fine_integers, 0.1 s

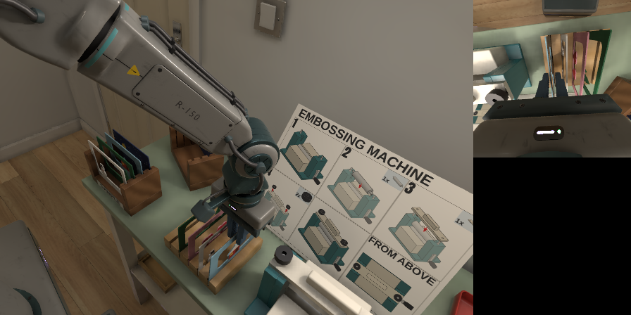R 474 -139 117, 0 0 -100, -9 100 0, 12. Camera 226 -351 608, 54 51 -66, 74 -67 8
47414,-13874,11671,1472,-31367,-41,1223

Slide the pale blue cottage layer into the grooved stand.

47409,-13876,11685,1468,-31380,-38,0
